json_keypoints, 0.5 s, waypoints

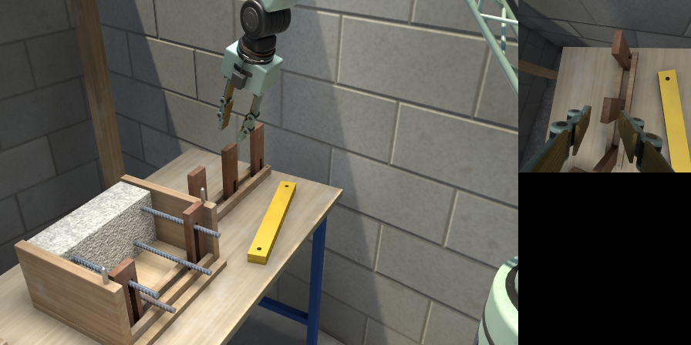R 876 -143 251, 38 -6 -92, -91 -18 -36, 50. Camera 44 744 814, 56 -66 -50, -77 -64 -1
{"arm": {"points": [831.2, -135.4, 361.8, 908.3, -136.7, 263.5, 844.2, -149.6, 238.3]}}

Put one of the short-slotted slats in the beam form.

{"arm": {"points": [892.4, -146.3, 335.8, 935.0, -141.5, 218.3, 866.2, -153.5, 213.8]}}
